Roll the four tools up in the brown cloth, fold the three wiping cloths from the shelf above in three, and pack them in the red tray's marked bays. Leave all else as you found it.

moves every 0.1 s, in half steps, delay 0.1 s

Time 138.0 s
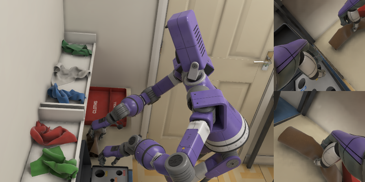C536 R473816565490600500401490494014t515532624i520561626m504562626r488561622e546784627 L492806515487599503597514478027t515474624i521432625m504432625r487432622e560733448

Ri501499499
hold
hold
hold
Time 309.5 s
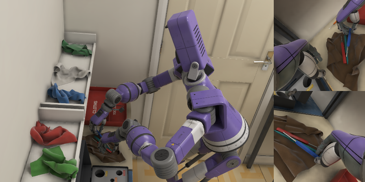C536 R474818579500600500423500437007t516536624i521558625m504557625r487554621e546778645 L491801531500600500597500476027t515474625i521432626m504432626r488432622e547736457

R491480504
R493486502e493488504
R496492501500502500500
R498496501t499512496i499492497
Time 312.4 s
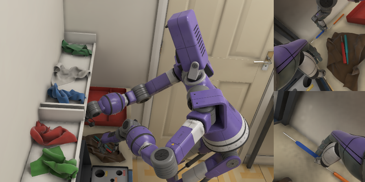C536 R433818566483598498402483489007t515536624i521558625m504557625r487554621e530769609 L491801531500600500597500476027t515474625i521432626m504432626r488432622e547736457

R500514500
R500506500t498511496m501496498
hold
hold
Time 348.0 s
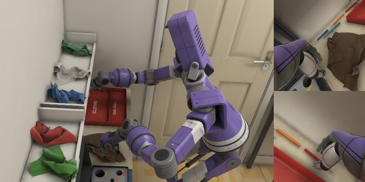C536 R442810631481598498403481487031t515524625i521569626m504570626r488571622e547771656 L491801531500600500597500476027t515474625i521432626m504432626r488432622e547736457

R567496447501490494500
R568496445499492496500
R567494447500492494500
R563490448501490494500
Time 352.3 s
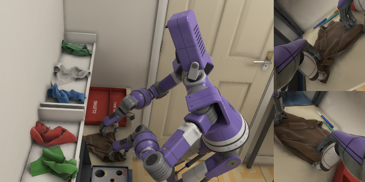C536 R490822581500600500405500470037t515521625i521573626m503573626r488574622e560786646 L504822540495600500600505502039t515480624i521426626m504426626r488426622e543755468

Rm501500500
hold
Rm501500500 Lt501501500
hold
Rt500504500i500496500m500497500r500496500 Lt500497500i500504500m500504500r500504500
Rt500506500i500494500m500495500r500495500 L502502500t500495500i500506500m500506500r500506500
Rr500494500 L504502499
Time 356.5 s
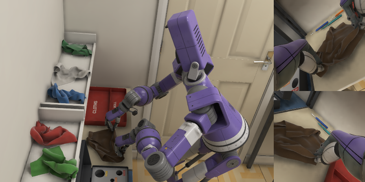C536 R493812582501600500402501479000t515537626i523549625m504551626r487547621e559787645 L507812539498600500600502502000t514461625i519449626m503452626r488453621e544751465

R508478502500506500500 L499478498
R506482501 L498482500500500498500
R504486501502502500500 L498486500
R504490501 L498490500499500498500
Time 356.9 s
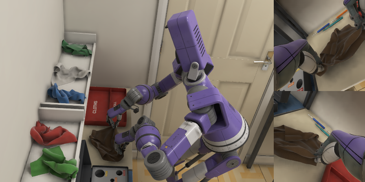C536 R495807582500600500401500483000t515537626i523549625m504551626r487547621e559787645 L506807539499600500600501502000t514461625i519449626m503452626r488453621e543748465

R502496500500502498500
hold
hold
hold
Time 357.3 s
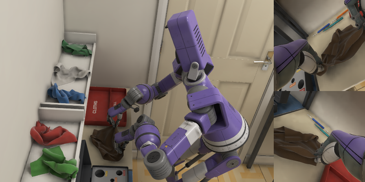C536 R495806582501600500401501484000t515537626i523549625m504551626r487547621e558787644 L506806539500600500600500502000t514461625i519449626m503452626r488453621e542747465

R500488500500502500500 L496490499
R498476500 L492478498500500498500
R496462501500504498500 L486464497501500496500
R496454501501504494500 L482454497501500494500
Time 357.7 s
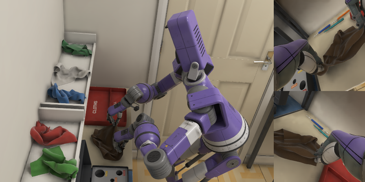C536 R495803582501600500401501485000t515537626i523549625m504551626r487547621e557786643 L505803539500600500600500502000t514461625i519449626m503452626r488453621e542746464

R494442500501506494500 L478444496501500494500
R494438500501506494500e454476480 L476442496500500494500e488460499
R494432500501506494500 L474436495500498494500
R498432501501506494500 L478434496500500494500
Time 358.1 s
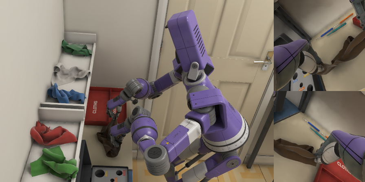C536 R494791582505600501401505489000t515537626i523549625m504551626r487547621e550783640 L501792538505600500600495502000t514461625i519449626m503452626r488453621e540740464

R504432499500506494500e445456496 L486434497500500492500
R511432499500504494500e431416536 L495434497500500492500
R516434502501504494500e429390560 L504434499501500494500
R524438504501504494500e441384555 L515436500500500494500
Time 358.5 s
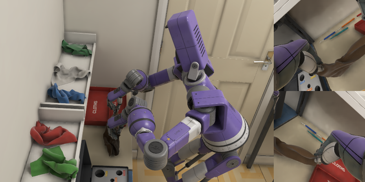C536 R495777582509600501401509493000t515537626i523549625m504551626r487547621e538773640 L499778537510600501599490502000t514461625i519449626m503452626r488453621e538733464

R528440503500504492500e452392541 L521436499500500494500
R531438502500504492500e461396531 L525436498500500494500
R531440502500504492500e469404523 L527438499
R531440502500504494500e477412517 L525438500500500494500
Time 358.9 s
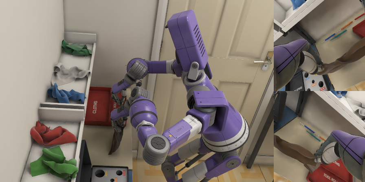C536 R501764583513599501401513496000t515537626i523549625m504551626r487547621e527751649 L503765537514599501599486503000t514461625i519449626m503453625r488453621e537726464

R528448503e486428515 L523446500
R522456502499502496500e490440506 L518454501501500494500
R516466500499502496500e493456502 L515466500
R513476499e496468501 L508476500
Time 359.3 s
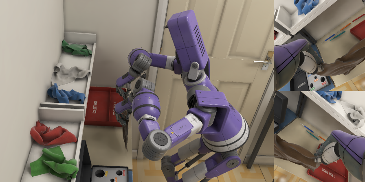C536 R507754583515599501401515498000t514537626i523549625m504551626r487547621e524735652 L508754537517599501599483502000t514461625i519449626m503453625r488453621e537720464

R506488500500500498500 L506488501499500498500
R502496500500500498500
hold
hold
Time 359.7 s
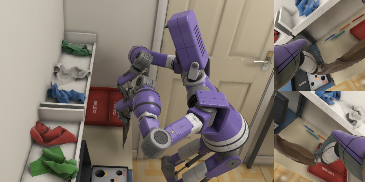C536 R508752583517599501401517498000t514537626i523549625m504551626r487547621e523731652 L509752537518598501598482503000t514461625i519449626m503453625r488453621e537718464

hold
hold
hold
hold
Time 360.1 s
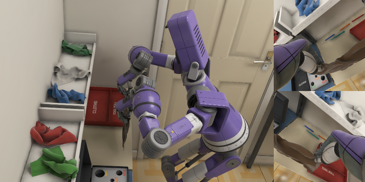C536 R508752583517599501401517498000t514538626i523549625m504551626r487547621e523731652 L509752537518598501598482502000t514461625i519449626m503453625r488453621e537718464

hold
hold
hold
hold
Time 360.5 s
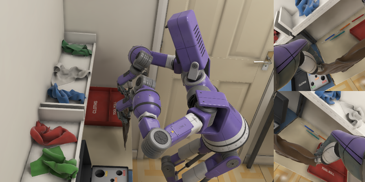C536 R508752583517599501401517498000t514538626i523549625m504551626r487547621e523731652 L509752537518598501598482502000t514461625i519449626m503453625r488453621e537718464

hold
hold
hold
hold
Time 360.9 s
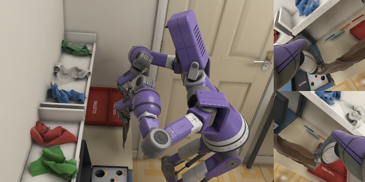C536 R508752583517599501401517498000t514538626i523549625m504551626r487547621e523731652 L509752537518598501598482502000t514461625i519449626m503453625r488453621e537718464

hold
hold
hold
hold
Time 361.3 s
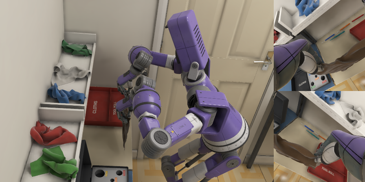C536 R508752583517599501401517498000t514538626i523549625m504551626r487547621e523731652 L509752537518598501598482502000t514461625i519449626m503453625r488453621e537718464

hold
hold
hold
hold
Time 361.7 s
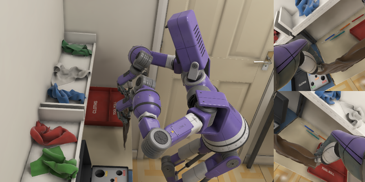C536 R508752583517599501401517498000t514538626i523549625m504551626r487547621e523731652 L509752537518598501598482502000t514461625i519449626m503453625r488453621e537718464

hold
hold
hold
hold
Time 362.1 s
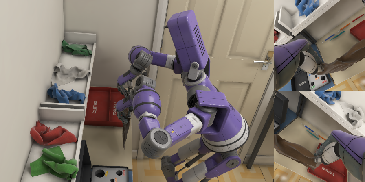C536 R508752583517599501401517498000t514538626i523549625m504551626r487547621e523731652 L509752537518598501598482502000t514461625i519449626m503453625r488453621e537718464

hold
hold
hold
hold
hold
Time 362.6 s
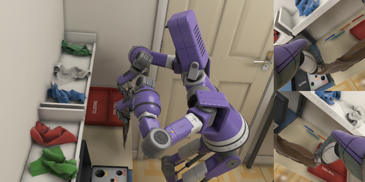C536 R508752583517599501401517498000t514538626i523549625m504551626r487547621e523731652 L509752537518598501598482502000t514461625i519449626m503453625r488453621e537718464

hold
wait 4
R502502500e501492502 L500500498
R502508500e504490509 L503502497
R504514501e505492512 L505502497
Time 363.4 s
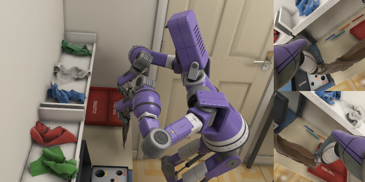C536 R508752583517599501401517498000t514538626i523549625m504551626r487547621e523731652 L509752537518598501598482503000t514461625i519449626m503453625r488453621e537718464

R506518500499500498500e506496510 L505502497500500498500
R508520500e506496510 L505502495
R508522502499500498500e507498512 L508504494
R508524502500500498500e506498510 L510504494500500498500
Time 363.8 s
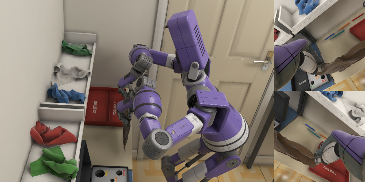C536 R510756583518598500402518498000t514538626i523549625m504551626r487547621e525729655 L510752536518598501598482502000t514461625i519449626m503453625r488453621e538718463

R508524500e504496507 L508504494
R506524500500500498500e504496509 L508504494499500498500
R506524501499500496500e506498510 L508504494499502498500
R508524502e506498510 L507502496
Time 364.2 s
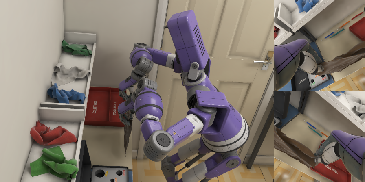C536 R511761583519598500402519498000t514538626i523549625m504551626r487547621e526729656 L512753535520598501598480502000t514461625i519449626m503453625r488453621e539719462

R508524500e505496505 L507502496500500498500
R508524500500500498500e504496507 L510504494501500496500
R508522502e504496507 L508504494
R506520501500500498500e503496505 L507504496
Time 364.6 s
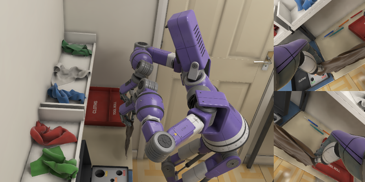C536 R513766583521598500402521498000t514538626i523549625m504551626r487547621e527728658 L514754534522598501598478502000t514461625i519449626m503453625r488453621e540719461

R506518501e503496505 L505502495
R504514501500500498500e502498507 L505502497
R502510500 L503502497499500498500
hold
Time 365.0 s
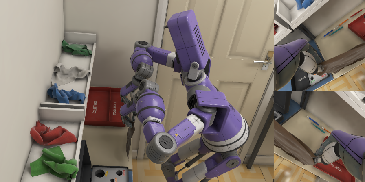C536 R514769583522597500403522498000t514538626i523549625m504551626r487547621e527727659 L515755533522598501598478501000t514461625i519449626m503453625r488453621e541719460

hold
Rm501494497
hold
hold
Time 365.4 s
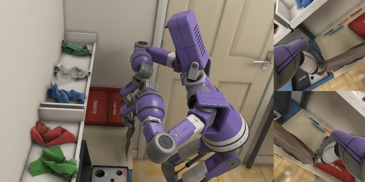C536 R514770583522597500403522498000t514538626i523549625m504551626r487547621e527728659 L515754533523597500597477502000t514461625i519449626m503453625r488453621e541719460

hold
hold
hold
hold
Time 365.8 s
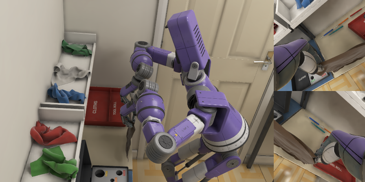C536 R514770583522597500403522498000t514538626i523549625m504551626r487547621e527728659 L515754533523597500597477502000t514461625i519449626m503453625r488453621e541719460

hold
hold
hold
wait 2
R500508502 L498508500
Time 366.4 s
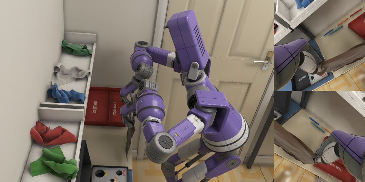C536 R514770583522597500403522498000t514538626i523549625m504551626r487547621e527728659 L515754533523597500597477502000t514461625i519449626m503453625r488453621e541719460

R498518501500500502500 L496520501501498502500
R494526500 L489532501501498504500
R489532501499500504500 L481538501501500504500
R481536501501500504500 L471544501499500504500
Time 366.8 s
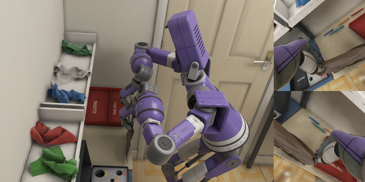C536 R513773583521598500402521498000t514538626i523549625m504551626r487547621e528730659 L513759533521598501598479502000t514461625i519449626m503453625r488453621e541721460

R473536501501500504500 L463544501501500504500
R468534498501500504500 L457544499500500506500
R467534500499500504500 L457544499500500506500e500518502
R467534500499500506500 L457544499
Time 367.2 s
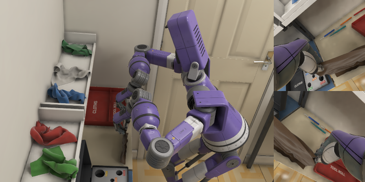C536 R507781583519598501402519498000t514538625i523549625m504551626r487547621e528734659 L506768533518598501598482502000t514461625i519449626m503453625r488453621e541726460

R467534500499500506500 L456542501501500504500
R467534500500500506500 L457544499500500506500
R467532500 L457544499
R467534500501500504500 L455546499499500506500
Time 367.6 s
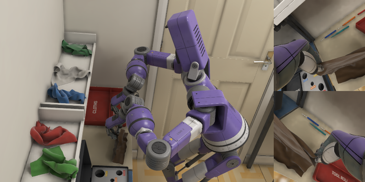C536 R500788583515599500401515498000t514538625i523549625m504551626r487547621e529737659 L497777533515599501599485502000t514461625i519449626m503453625r488453621e540730462

R467534500499500506500e501510496 L455544499500500506500
R467534500499500506500 L457544499500500506500
R468532498499500506500 L457542499
R468534498 L457542499501500504500
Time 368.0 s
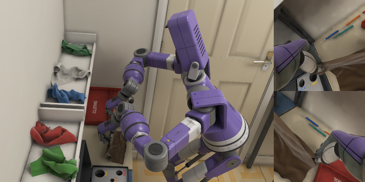C536 R493795583512599500401512498000t514538625i523549625m504551626r487547621e529740658 L487786533512599500599488502000t514461625i519449626m503453625r488453621e539735464

R467534500501500504500 L457544499500500506500
R469534500500500506500 L459544498e490514514
R467532500 L457544499499500506500
R467532500499500506500 L457542499500500506500
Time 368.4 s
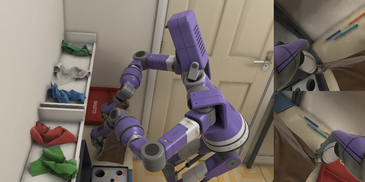C536 R487802583509600500400509498000t514538625i523549625m504551626r487547621e529743656 L478795533509600500600491502000t514461625i519449626m503453625r488453621e537739467

R467534500499500506500 L457544499500500506500
R467536500e497510489 L457544499
R467534500499500504500 L457544499501500504500
R467532500500500506500 L455544499500500506500
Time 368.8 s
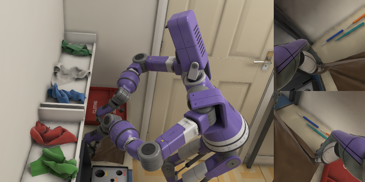C536 R480809583507600500400507498000t514538625i523549625m504551626r487547621e528746654 L469804533506600500600494502000t514461625i519449626m503453625r488453621e535743471

R467534500500500506500 L457544499
R467534500500500506500 L457542499499498506500
R467534500 L457542499499498506500e489516528
R471530499499500504500 L463540499500500506500e489514526
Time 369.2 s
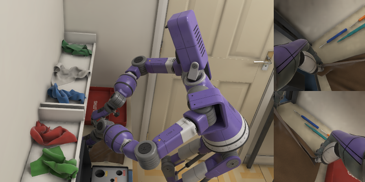C536 R473815583503600500400503498000t514538625i523549625m504551626r487547621e528749651 L460813533503600500600497502000t514461625i519449625m503453625r488453621e532747476

R477522500499500504500 L469530498
R484518500499500504500 L478524498
R487512501 L484516500500500502500
R494508500 L490510499
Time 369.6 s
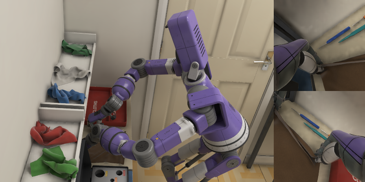C536 R468820583501600500400501498000t514538626i523549625m504551626r487547621e527751648 L454819533501600501600499502000t514461625i519449625m503453625r488453621e530750481

L496504499500500502500
hold
hold
R498500501 Lt503482493i501513495m501506497
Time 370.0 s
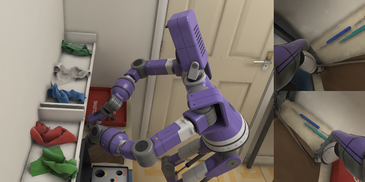C536 R468821583501600500400501498000t514538626i523549625m504551626r487547621e527752648 L453820533500600500600500502000t514461625i519449625m503453625r488453621e530751482

R493502502501500502500t503515494i498495497m500499498r500505501 L498502500t502488495i502507497m501500498r499495501
R489504503t502501498i498507500m500508499r499514501 L498504500t501502498i502491501m500488500r499486501
R484504504t501491499i499511500m500514500r499516500 L498504500t500511499i500485500m500483500r500483500
R481502503t502489500i499517500m500514501r501511500 L496504499t500513501i499483501m501487500r501488500
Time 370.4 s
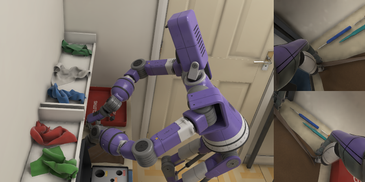C536 R466821584500600500400500498000t514538624i522552626m504555625r487555622e527752648 L453821533500600500600500502000t515461623i522446626m503447625r487445622e530751482

R477500502t501489500i499515500r501508500 L494502500i499489499m501489500r501491499
R477500500t500495500i499508500m500503500 L492500500i500496500
R479498503t500499500i500501500 L492498500t500501500m500496501
R481500503 L494500500
